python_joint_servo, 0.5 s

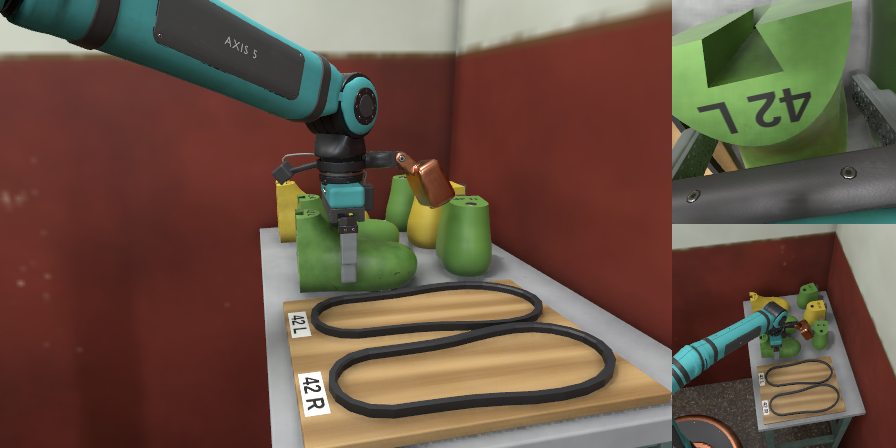R joints -49 0 108 0 72 41, 444 439 36, 0 0 -100, -13 99 0, 104. Camera 435 -175 269, 0 96 -28, 100 -1 -2
arm.servo_j([-0.853, -0.003, 1.882, 0.002, 1.259, 0.720])
arm.gripper.move(0.104)

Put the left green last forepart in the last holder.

arm.servo_j([-0.844, -0.010, 1.852, 0.003, 1.296, 0.711])
arm.gripper.move(0.080)
